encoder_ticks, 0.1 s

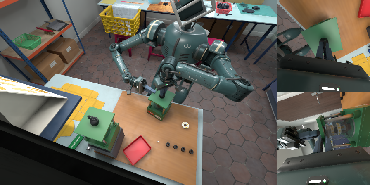R joints 63 43 -79 106 -17 31 -5, 415 34 194, -4 100 0, 0 0 -100, 9. L joints 104 31 -85 104 105 -99 -46, 412 90 232, 0 0 -100, 85 -52 0, 5. Torso joints 345. Base. Camera 823 243 816, -46 -37 -81, -61 79 -1
2761,2542,1148,3258,1853,2397,1994,9,3235,2397,1079,3233,3243,924,1521,5,345,0,0,2048

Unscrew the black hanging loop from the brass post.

2758,2541,1147,3255,1852,2399,1991,0,3241,2397,1069,3231,3246,932,1524,0,345,0,0,2048
